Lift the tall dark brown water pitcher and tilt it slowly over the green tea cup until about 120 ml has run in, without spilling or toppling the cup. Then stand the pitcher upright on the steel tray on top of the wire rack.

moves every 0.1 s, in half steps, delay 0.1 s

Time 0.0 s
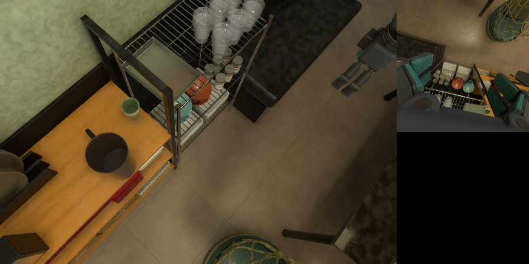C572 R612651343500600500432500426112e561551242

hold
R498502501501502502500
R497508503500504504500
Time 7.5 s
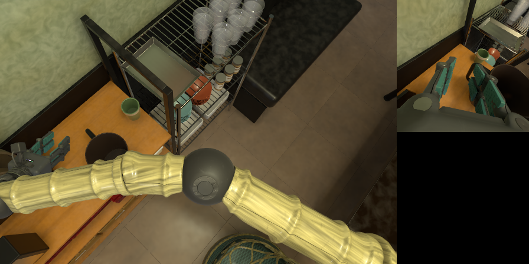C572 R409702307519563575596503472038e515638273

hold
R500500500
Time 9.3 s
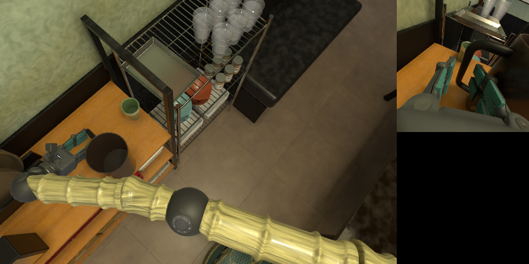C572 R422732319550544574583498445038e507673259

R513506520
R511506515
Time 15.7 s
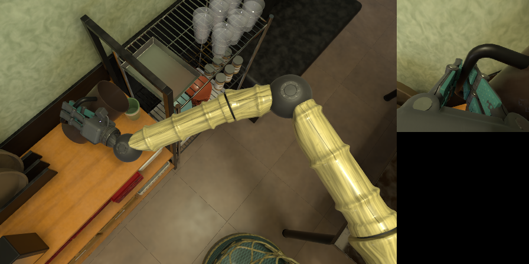C572 R414705335415507553539576552015e572661330

R514500507493502514500
R514496507495502513500e521544504
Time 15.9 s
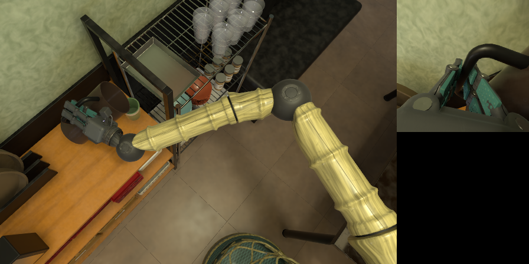C572 R415705336415503553534581548015e576671331

R512500503496500511500
R511496504496500511500e520542502
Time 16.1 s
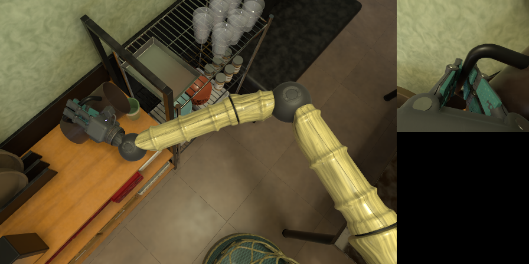C572 R417706336415501553530583547015e579675332

R510494502497500508500
R509498501498500505500e515534500
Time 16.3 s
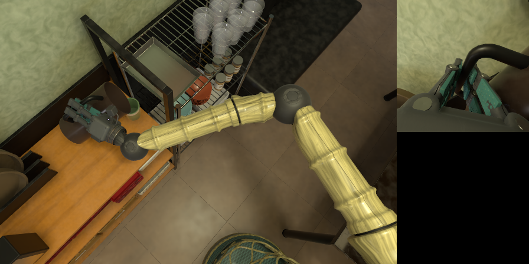C572 R417705337415499553528585545015e580678332

R504494500500500504500
R502498499500500504500
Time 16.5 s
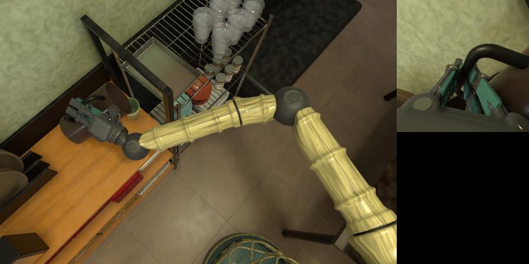C572 R418705337415498553527585545015e581681332

R502496499e501518497
R501496497503500503500e501516497
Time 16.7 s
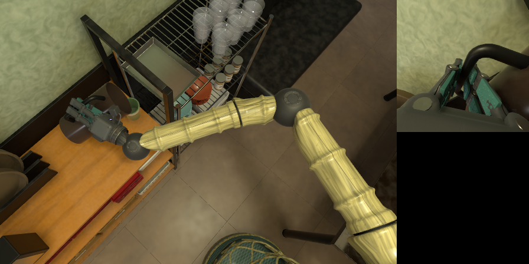C572 R418706337415497553525586545015e582683332

Re499508498
hold
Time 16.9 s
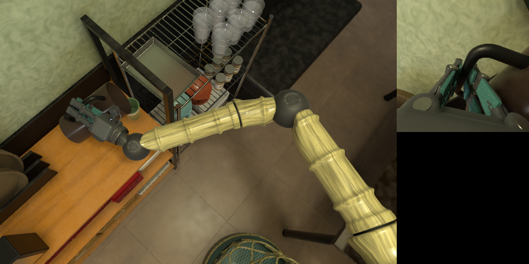C572 R418705337416496553525585546015e582685331

hold
R502494499501500502500
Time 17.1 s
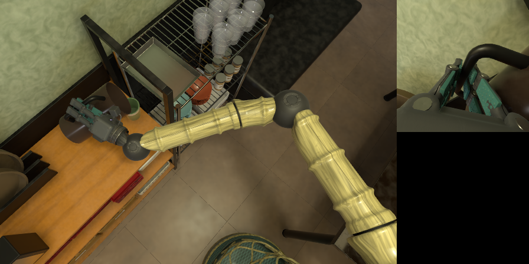C572 R418706337416496553525585546015e582685331

hold
hold
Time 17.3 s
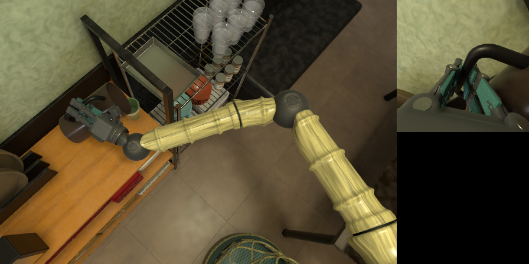C572 R418705337416496553524586546015e582685331

R499496498
hold
